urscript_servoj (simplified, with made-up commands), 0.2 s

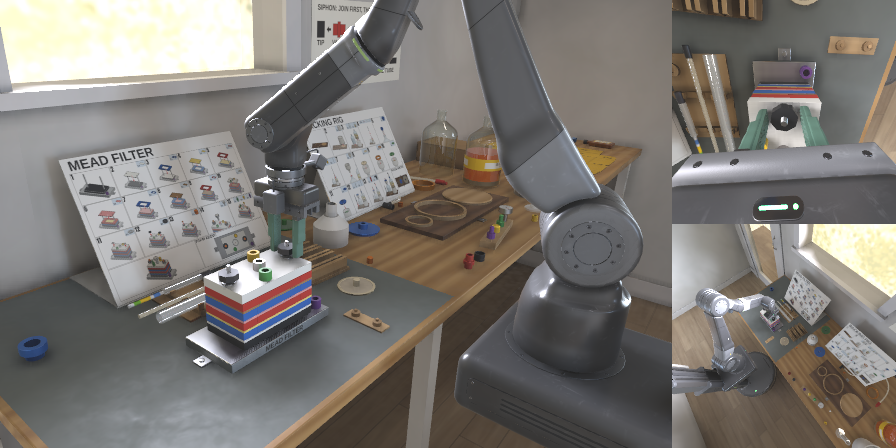R joints -21 38 91 0 51 -75, 524 112 141, 0 0 -100, -99 -11 0, 40. Torso joints 445. Base. Camera -87 732 522, 58 -73 -36, -77 -63 3
servoj([-0.3713, 0.6675, 1.5938, 0.0052, 0.8817, -1.3156])
rq_move(163)
set_torso([0.445])
set_base([0.000, 0.000, 0.0000])

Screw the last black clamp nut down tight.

servoj([-0.3731, 0.6648, 1.5984, 0.0021, 0.8739, -1.8121])
set_base([0.000, 0.000, 0.0001])
